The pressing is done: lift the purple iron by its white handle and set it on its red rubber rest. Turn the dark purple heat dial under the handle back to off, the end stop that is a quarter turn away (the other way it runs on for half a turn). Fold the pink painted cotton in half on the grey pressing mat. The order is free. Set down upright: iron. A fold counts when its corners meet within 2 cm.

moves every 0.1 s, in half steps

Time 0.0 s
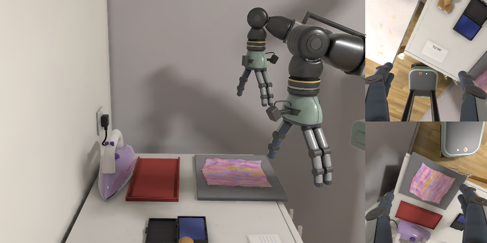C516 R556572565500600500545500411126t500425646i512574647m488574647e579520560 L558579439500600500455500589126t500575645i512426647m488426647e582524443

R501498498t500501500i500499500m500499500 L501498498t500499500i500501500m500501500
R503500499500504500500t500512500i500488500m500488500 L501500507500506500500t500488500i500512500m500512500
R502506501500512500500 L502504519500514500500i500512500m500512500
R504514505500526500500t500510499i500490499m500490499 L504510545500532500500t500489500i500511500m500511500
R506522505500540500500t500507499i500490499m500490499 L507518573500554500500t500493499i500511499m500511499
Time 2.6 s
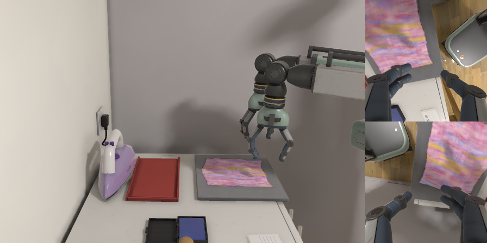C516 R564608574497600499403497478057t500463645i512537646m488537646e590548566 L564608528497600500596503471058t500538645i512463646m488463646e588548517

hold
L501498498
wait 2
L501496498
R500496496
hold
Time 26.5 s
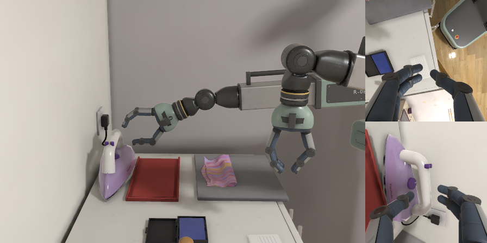C516 R461596542410544498456410499046t500467646i512531647m488531647e542567542 L561590464500600500596500473015t500517646i512485646m488485646e586533464

R440520494500496491500
R437524492
R440524494t500501500
R450524497t500506499i500496499m500496499
R459520497t500503500i500497500m500497500
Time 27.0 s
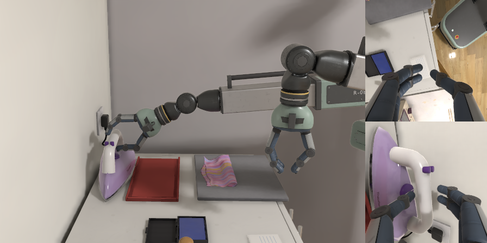C516 R448602541412547496453412498042t500470645i512529646m488529646e528570542 L561590464500600500596500473015t500517646i512485646m488485646e586533464

R470514498t500507498i500495499m500495499
R479508498t500501500i500501500m500501500
Rt500499500i500500501m500500501
R496500500i500501501m500501501
hold
Rt500504501i500495500m500495500
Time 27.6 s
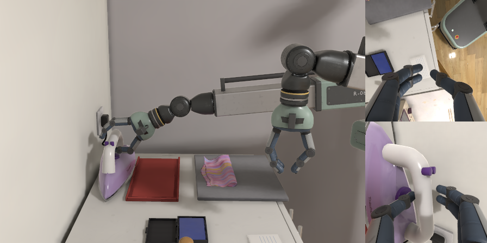C516 R445604541412547496453412498040t500471645i512528647m488528647e524572542 L561590464500600500596500473015t500517646i512485646m488485647e586533464

Ri500494500m500494500
Rt500505500
Rt500506500i500494500m500494500
Rt500506500i500494500m500494500
R501496498t500501500i500494500m500494500
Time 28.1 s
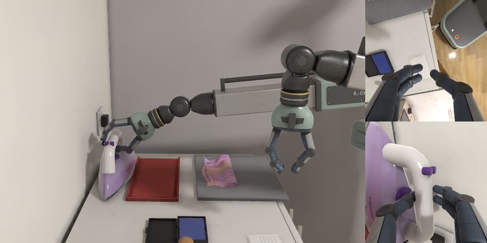C516 R445604541412547496453412498025t500478646i512520647m488520647e524572542 L561590464500600500596500473015t500517646i512485646m488485646e586533464

Ri500494500m500494500
Ri500494500m500494500
Ri500494500m500494500
Ri500494500m500494500
Ri500494500m500494500
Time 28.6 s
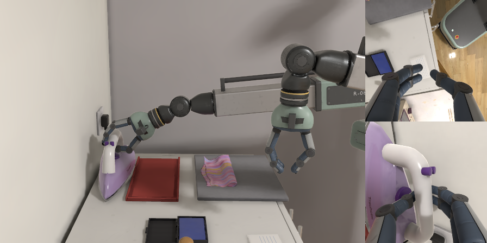C516 R445604541412547496453412498019t500476646i512512647m488512647e524572542 L561590464500600500596500473015t500517646i512485646m488485647e586533464

Ri500499499m500497499
Rt500511497i500493497m500494497
Rt500520493i500487494m500488494
Rt500525489i500482491m500483491
hold
Ri500482491m500482491
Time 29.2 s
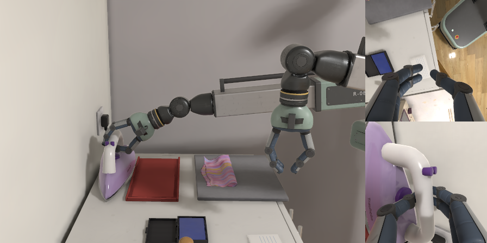C516 R444605541412547496453412498011t500481644i512509646m488509646e523573542 L561590464500600500596500473015t500517646i512485646m488485646e586533464

Rt500521491m500483492
hold
Ri500483492
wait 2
R503486499
R504480500
R504468500
R507454499500500500500
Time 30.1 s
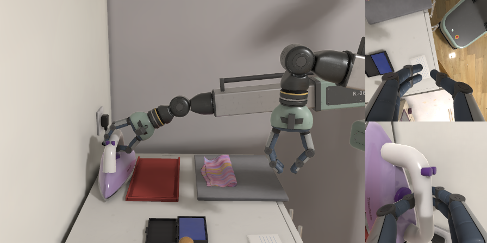C516 R444604541412547496453412498009t500481644i512507645m488506645e523572542 L560590464500600500596500473015t500517646i512485646m488485647e586533464

R515446501i500486493m500487494
R529440506
R546448510501502498500
R562456516502504496500
R574470518501508494500
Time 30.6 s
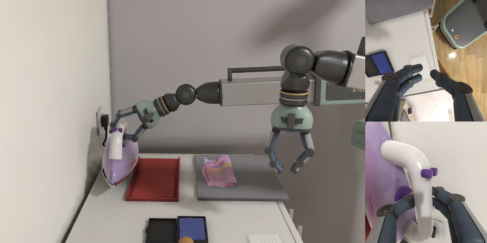C516 R450594542412547497453412499008t500481645i512506645m488506645e529563543 L560590464500600500596500473015t500517646i512485646m488485646e586533464

R582482520499512493500
R584488521499514493500
R584494521499514493500
R580496519501512494500i500489495
R572500517501510494500
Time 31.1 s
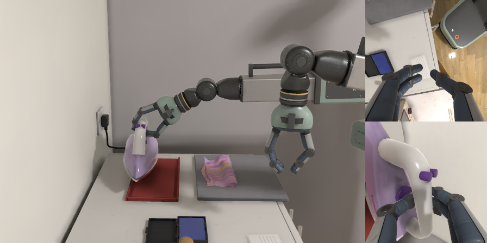C516 R467594547414551505449414503007t500481644i512504644m488506645e544561543 L561590464500600500596500473015t500517646i512485646m488485647e586533464

R561504513500508496500
R548506511
R535502507499504497500
R524498506t500522490i500492496m500486493
R515496501
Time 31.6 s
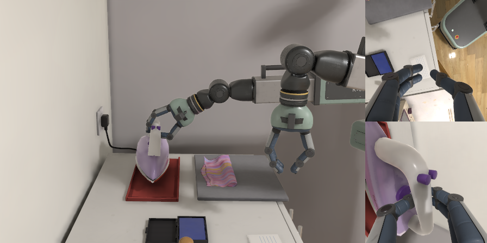C516 R476596550416553508447415505006t500481644i512502644m488506645e553562544 L561590464500600500596500473015t500517646i512485646m488485647e586533464

R509494500
Ri500494497
hold
hold
hold
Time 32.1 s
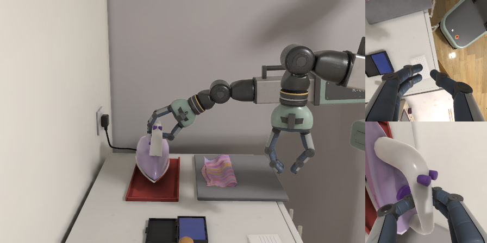C516 R476597550416553508447415505004t500482644i512502644m488506645e553562544 L561590464500600500596500473015t500517646i512485646m488485646e586533464

hold
R507488499m500485492
hold
R507488499
hold
hold
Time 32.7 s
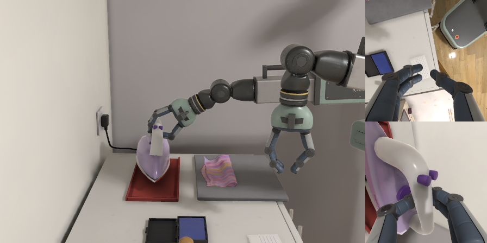C516 R477596550416553508447415505004t500482644i512502644m488506645e554562544 L561590464500600500596500473015t500517646i512485646m488485646e586533464

R505492498499504497500i500495498
R505496498500506496500
R506502496499510493500
R506506496500514491500
R506510496499516488500
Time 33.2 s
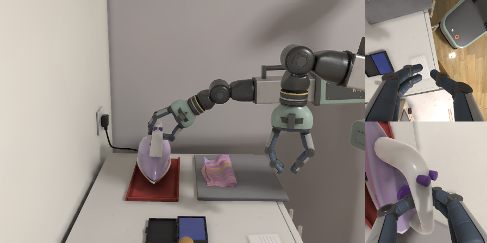C516 R477598550417555511445417507004t500483644i512501644m488506645e553562542 L561590464500600500596500473015t500517646i512485646m488485646e586533464

R505510498501516489500
R505510498500514491500
R505510498i500497499m500484492
R505512498t500518492
R505512498499502497500m500484491
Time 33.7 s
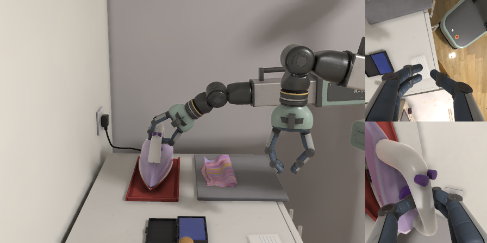C516 R477602550422560518441420512001t500486643i512501644m488506645e550564539 L561590464500600500596500473015t500517646i512485646m488485646e586533464

R505512498m500483491
R504510500t500517493i500495498m500482491
R506508501
R506506501t500512495i500490495m500482491
Rm500482491
